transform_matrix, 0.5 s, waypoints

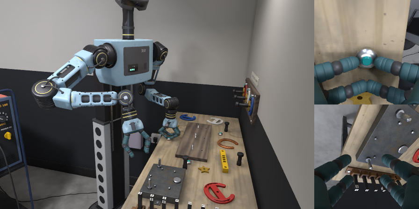R 391 -290 146, 38 -6 -92, 60 77 20, 44, tips 19 -30 131, 19 30 131, -19 30 131, -19 -30 131. L 251 135 0, 0 0 -100, -94 -34 0, 17, tips 19 17 109, 19 -17 109, -19 -6 107, -19 6 107. Base. Camera 947 -898 609, -58 75 -30, 79 62 3
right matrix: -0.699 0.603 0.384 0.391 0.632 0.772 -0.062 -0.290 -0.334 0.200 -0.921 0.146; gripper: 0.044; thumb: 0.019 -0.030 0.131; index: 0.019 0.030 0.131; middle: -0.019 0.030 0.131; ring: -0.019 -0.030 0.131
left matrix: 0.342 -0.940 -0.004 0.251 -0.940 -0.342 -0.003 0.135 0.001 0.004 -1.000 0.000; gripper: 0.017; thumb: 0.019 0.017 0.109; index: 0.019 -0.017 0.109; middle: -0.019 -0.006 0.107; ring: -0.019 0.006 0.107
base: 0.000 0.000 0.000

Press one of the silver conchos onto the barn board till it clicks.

right matrix: -0.699 0.603 0.384 0.391 0.632 0.773 -0.062 -0.289 -0.334 0.199 -0.921 0.146; index: 0.019 0.031 0.130; middle: -0.019 0.031 0.130; ring: -0.019 -0.031 0.130
left matrix: 0.273 -0.959 0.080 0.281 -0.961 -0.275 -0.025 0.134 0.046 -0.070 -0.996 0.045; gripper: 0.003; thumb: 0.019 0.010 0.105; index: 0.019 -0.005 0.102; middle: -0.019 0.002 0.101; ring: -0.019 -0.002 0.101
